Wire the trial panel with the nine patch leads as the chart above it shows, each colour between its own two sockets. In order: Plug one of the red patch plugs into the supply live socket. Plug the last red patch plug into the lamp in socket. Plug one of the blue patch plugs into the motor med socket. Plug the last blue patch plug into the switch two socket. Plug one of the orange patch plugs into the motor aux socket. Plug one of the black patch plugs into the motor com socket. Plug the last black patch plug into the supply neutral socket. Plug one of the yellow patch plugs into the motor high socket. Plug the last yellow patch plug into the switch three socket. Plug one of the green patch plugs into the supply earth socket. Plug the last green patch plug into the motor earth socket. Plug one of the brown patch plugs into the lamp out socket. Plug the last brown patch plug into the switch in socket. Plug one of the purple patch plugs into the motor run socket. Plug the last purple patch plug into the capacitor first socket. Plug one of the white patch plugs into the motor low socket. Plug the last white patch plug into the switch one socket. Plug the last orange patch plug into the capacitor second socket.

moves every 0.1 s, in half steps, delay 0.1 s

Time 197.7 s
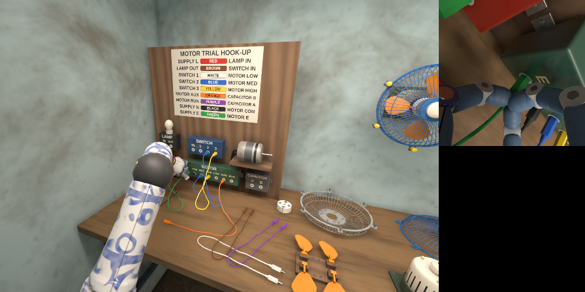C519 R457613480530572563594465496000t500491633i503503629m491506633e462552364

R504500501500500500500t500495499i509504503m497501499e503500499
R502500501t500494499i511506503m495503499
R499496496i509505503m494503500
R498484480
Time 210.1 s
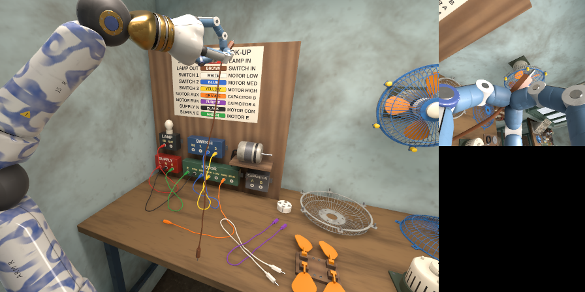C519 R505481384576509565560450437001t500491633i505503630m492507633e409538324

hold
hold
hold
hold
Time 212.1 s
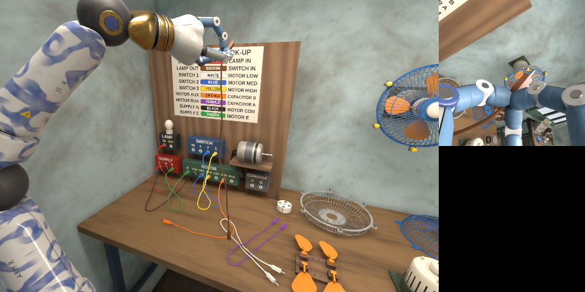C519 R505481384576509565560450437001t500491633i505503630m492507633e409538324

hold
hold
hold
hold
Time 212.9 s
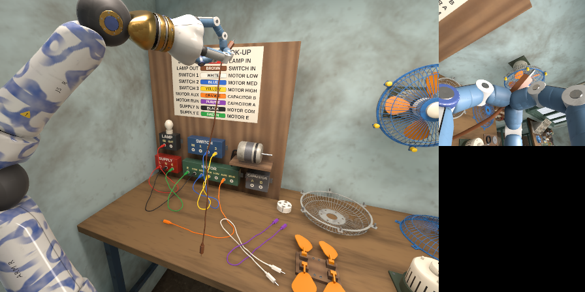C519 R505481384576509565560450437001t500491633i505503630m492507633e409538324

hold
hold
hold
hold
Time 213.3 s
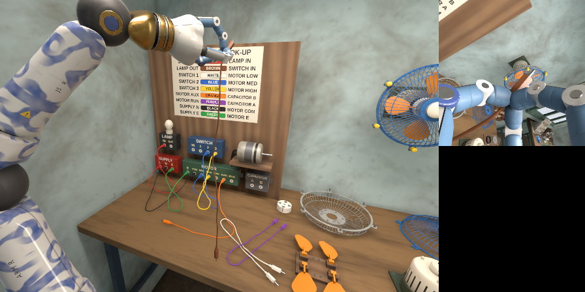C519 R505481384576509565560450437001t500491633i505503630m492507633e409538324

hold
hold
hold
hold
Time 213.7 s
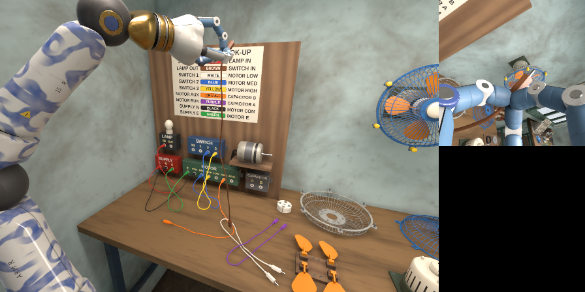C519 R505481384576509565560450437001t500491633i505503630m492507633e409538324

hold
hold
hold
hold
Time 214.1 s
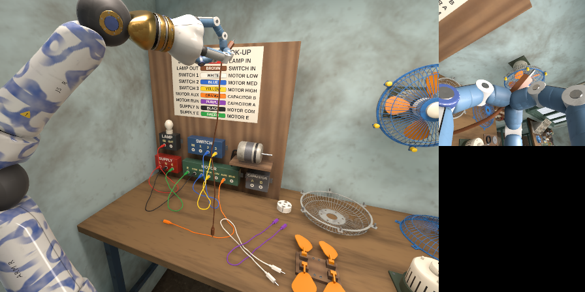C519 R505481384576509565560450437001t500491633i505503630m492507633e409538324

hold
hold
hold
hold
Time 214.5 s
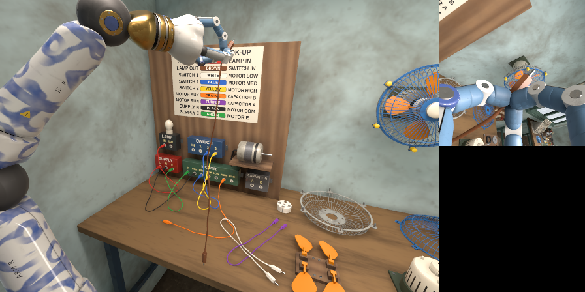C519 R505481384576509565560450437001t500491633i505503630m492507633e409538324

hold
hold
hold
hold
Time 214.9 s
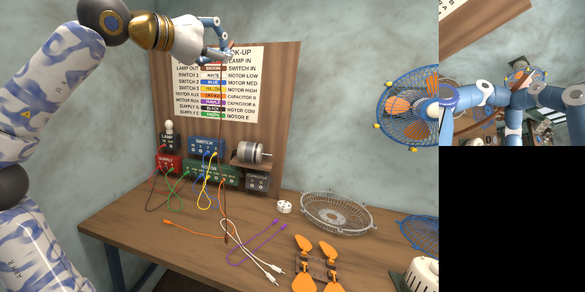C519 R505481384576509565560450437001t500491633i505503630m492507633e409538324

hold
hold
hold
hold
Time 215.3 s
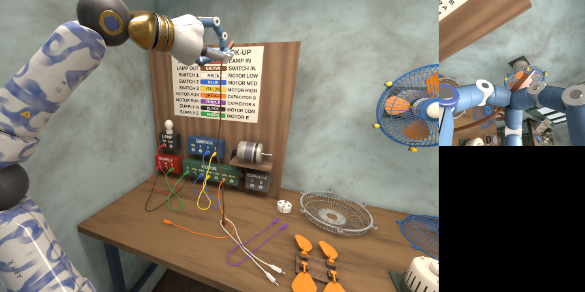C519 R505481384576509565560450437001t500491633i505503630m492507633e409538324

hold
hold
hold
hold
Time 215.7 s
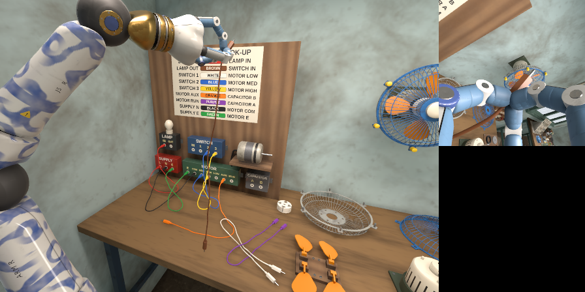C519 R505481384576509565560450437001t500491633i505503630m492507633e409538324

hold
hold
hold
hold
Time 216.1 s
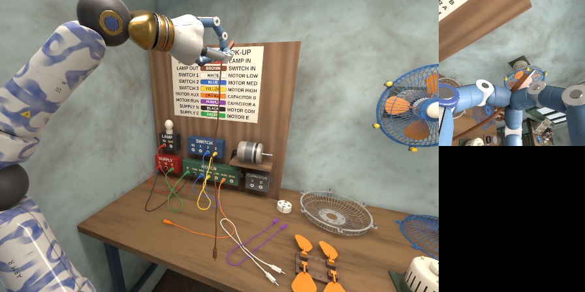C519 R505481384576509565560450437001t500491633i505503630m492507633e409538324

hold
hold
hold
hold
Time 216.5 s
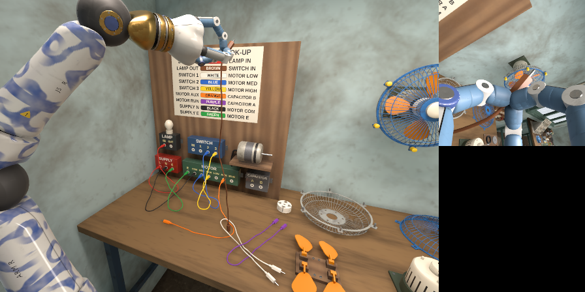C519 R505481384576509565560450437001t500491633i505503630m492507633e409538324

hold
hold
hold
hold
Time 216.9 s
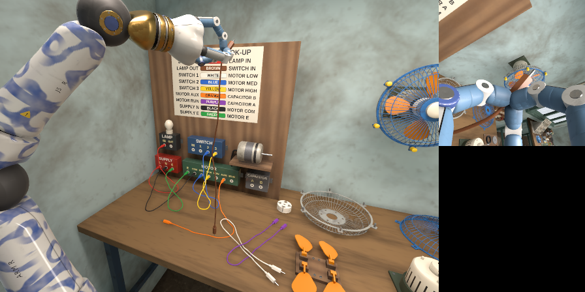C519 R505481384576509565560450437001t500491633i505503630m492507633e409538324

hold
hold
hold
hold
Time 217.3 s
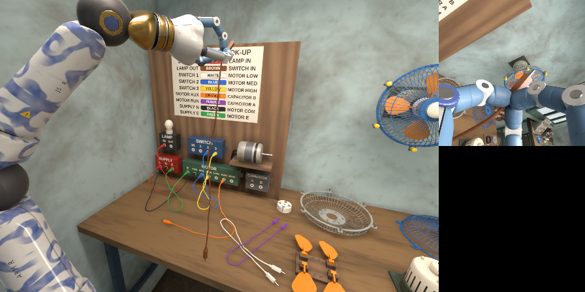C519 R505481384576509565560450437001t500491633i505503630m492507633e409538324

hold
hold
hold
hold
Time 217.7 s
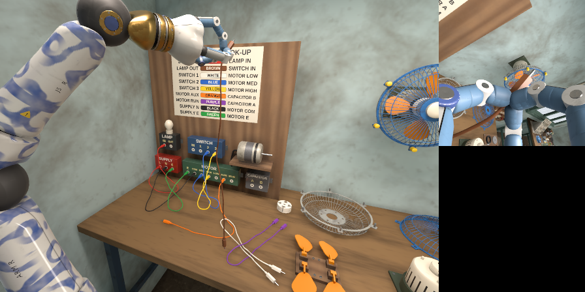C519 R505481384576509565560450437001t500491633i505503630m492507633e409538324

hold
hold
hold
hold
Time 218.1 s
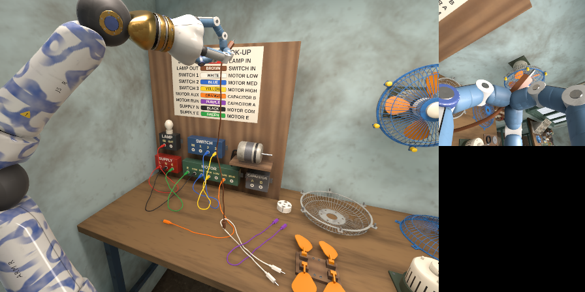C519 R505481384576509565560450437001t500491633i505503630m492507633e409538324

R498500499
R491500501
R486500504
R484500505499500502500
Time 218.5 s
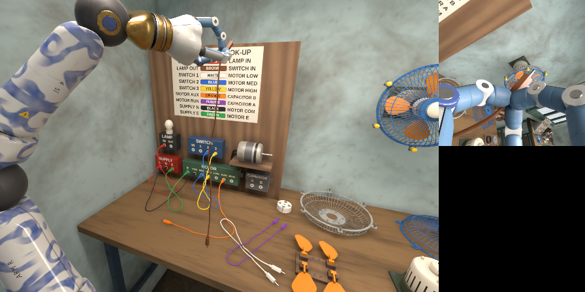C519 R503481384576509565560450437001t500491633i505503630m492507633e409539324

R481500506
R477498507t500505497i497498499m506495495
R475498506
R474500508497498501500
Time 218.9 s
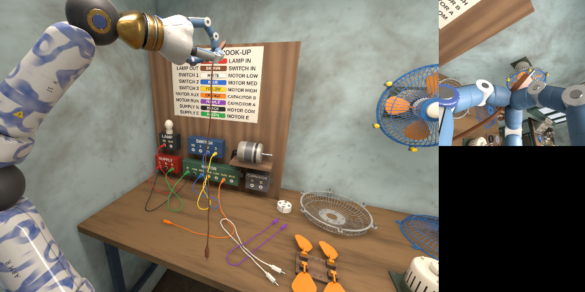C519 R499481386576509565560450437001t500491633i505503630m492507633e407540324

R470500509
R465500509
R463500510
R462502512499498502500
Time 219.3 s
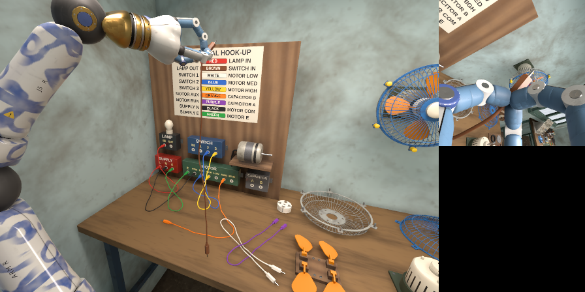C519 R492481388575510565561450438001t500491633i505503631m492506634e404541325

R459502514
R455500514499498502500e485512512
R453500514
R451502515497498501500
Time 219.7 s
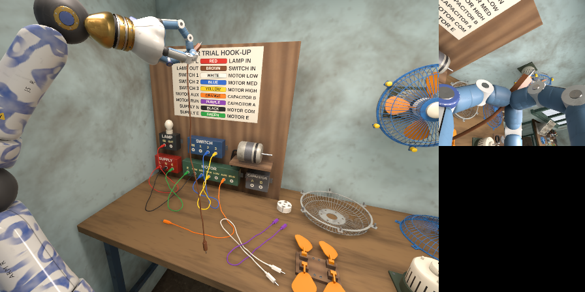C519 R483481390574511566562450439001t500491633i505503631m492506634e400543326

R446502515497498503500
R444502517
R443504519499498502500
R439504519497498503500
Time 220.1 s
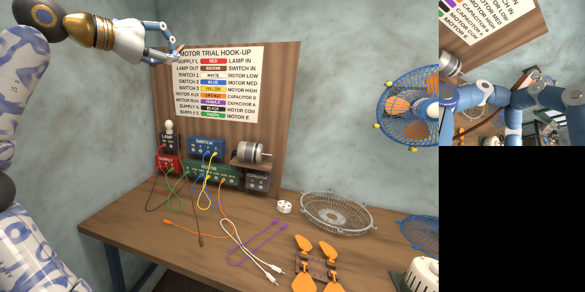C519 R471482394573513567563450441001t500491633i505503631m492506634e397546328

R434506520497498503500
R435506522497498503500t500506496i496498497m507494494
R433508524
R428510524497496503500e488512517
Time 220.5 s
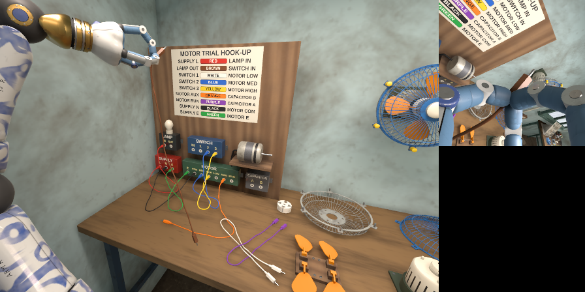C519 R457483398572516567565450442001t500491633i505503630m492506633e394548329

R425512527497496503500e490510516
R425516529496496505500e493508514
R424522531496496505500i497498498m506494495e494508513
R429530535496496505500i496497498m507494494
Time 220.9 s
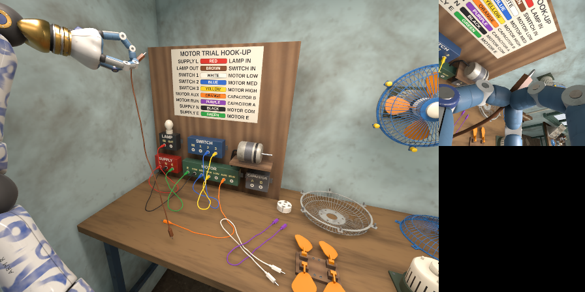C519 R440486404570520569567451445001t500491633i505503630m492506633e392550332

R435540537494494506500i497498498m506494495
R447550539491492508500
R460558541490490511500i496497497m507494494
R469568548487490513500i496498498
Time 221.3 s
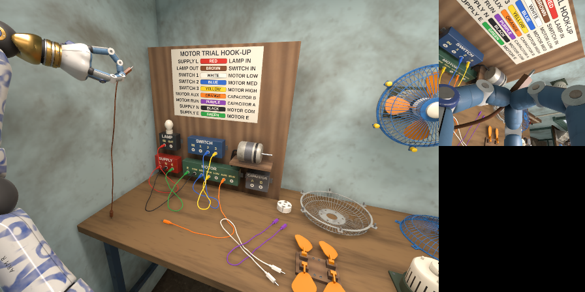C519 R428494411567525570571451449001t500491633i505503631m492506634e389553335

R476574553485488514500i496497497
R481580557485488514500t500507495i495497496m508494493
R489580557485488514500i494496496m509493493
R493582559485488512500
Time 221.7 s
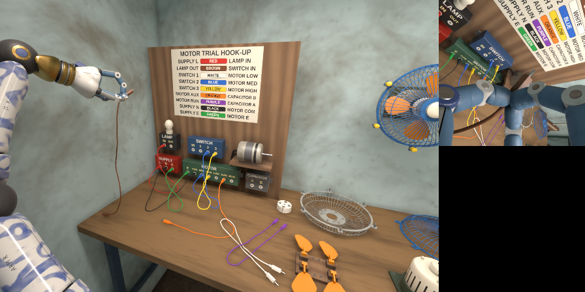C519 R422513424557540572580454462001t500491633i505503630m492506634e386557336

R497580558485488512500e493518521
R501580559484488509500
R505582561484490509500
R507582560486490510500
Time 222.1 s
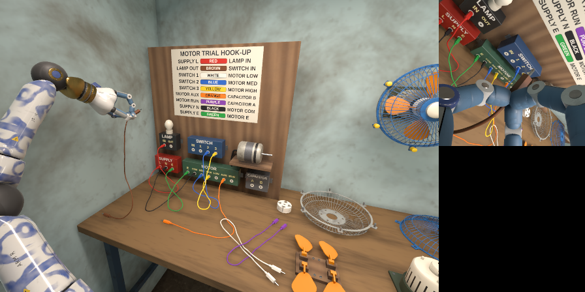C519 R421531437548552571586456474001t500491633i505503631m492506634e384561340

R507582561486490510500
R509582560486490510500
R511582561487490508500
R513578560487490506500
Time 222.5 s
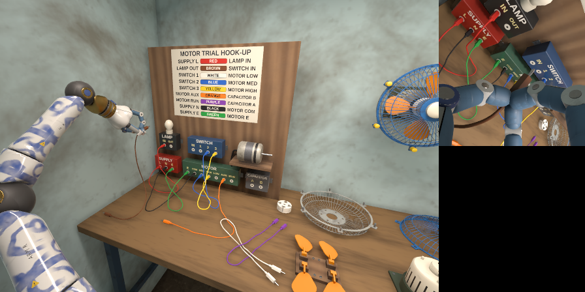C519 R422549450539562568590461484001t500491633i505503631m492506634e385563346

R515580562487490506500
R519578561489492507500e518516546
R521574562491492508500e520520551
R522566560492494506500e525518551
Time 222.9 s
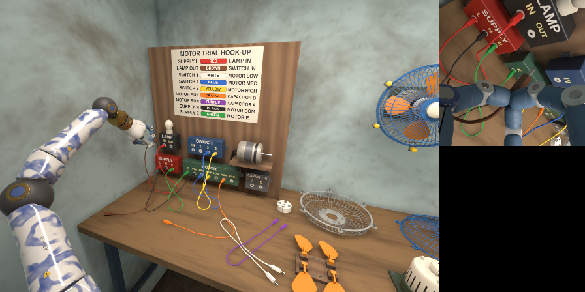C519 R425565462533569565593463492001t500491633i505503631m492506634e388566355

R520560558494496504500
R520548553497496503500
R519538551497496501500
R517526544
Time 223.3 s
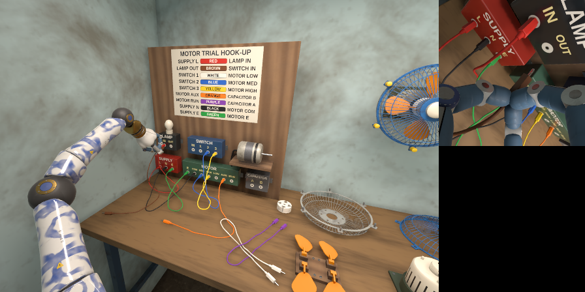C519 R429578474529573562594466497001t500491633i505503631m492506634e394570365

R513518536
R508510520i495497497m508494494
Rt500506496i496498498m507494494
hold
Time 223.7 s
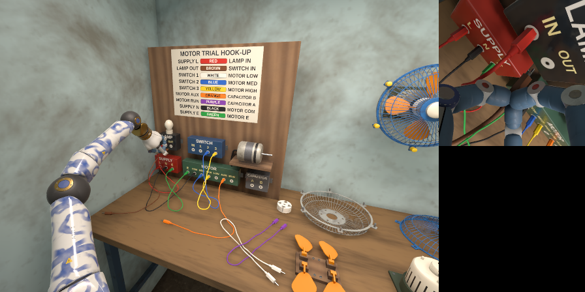C519 R432582482528573562594466498001t500491633i505503631m492506634e399572372

hold
hold
hold
R505494504498502499500
R508490507497502501500
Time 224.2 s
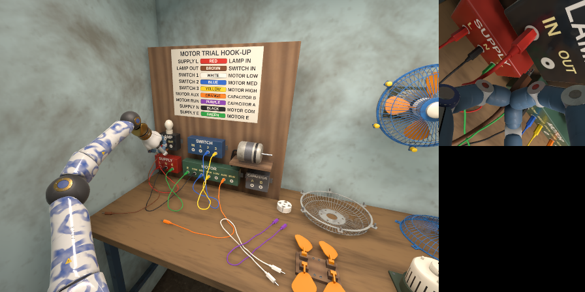C519 R432582482528573562594466498001t500491633i505503631m492506634e399572372

R508488509497502501500
R508488507497502501500
R508494509
R506498508
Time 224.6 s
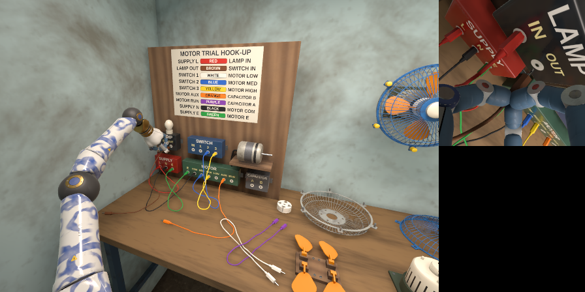C519 R434580483529575560594466497001t500491633i505503631m492506634e404572375

R502500507
R504500508
R505500510
R503500510
